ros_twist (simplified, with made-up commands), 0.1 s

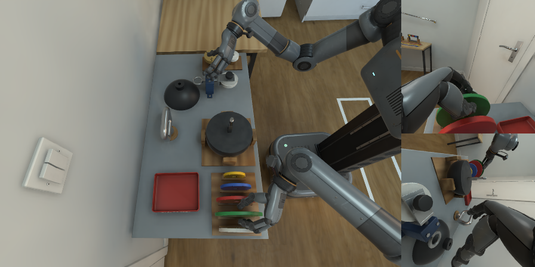R 656 -233 169, 74 -2 -67, 3 100 0, 96, tips 17 -13 122, 29 106 123, 6 107 125, -18 107 121. L 605 317 141, 76 7 -64, 4 -100 -7, 25, tips 17 -26 123, 25 -68 125, 6 -67 124, -14 -68 121. Camera 707 340 774, 1 -42 -91, -100 6 -4

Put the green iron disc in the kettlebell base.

right_twist: {linear: {x: 0.000, y: 0.000, z: 0.000}, angular: {x: 0.00, y: 0.00, z: 0.00}}
right_gripper: {position: 0.096}
right_thumb: {thumb_x: 0.000, thumb_y: 0.000, thumb_z: 0.000}
right_index: {index_x: 0.000, index_y: 0.000, index_z: 0.000}
right_middle: {middle_x: 0.000, middle_y: 0.000, middle_z: 0.000}
right_ring: {ring_x: 0.000, ring_y: 0.000, ring_z: 0.000}
left_twist: {linear: {x: 0.000, y: 0.000, z: 0.000}, angular: {x: 0.00, y: 0.00, z: 0.00}}
left_gripper: {position: 0.024}
left_thumb: {thumb_x: 0.001, thumb_y: -0.027, thumb_z: 0.000}
left_index: {index_x: 0.002, index_y: 0.026, index_z: 0.000}
left_middle: {middle_x: 0.000, middle_y: 0.020, middle_z: 0.001}
left_ring: {ring_x: 0.005, ring_y: 0.029, ring_z: 0.000}
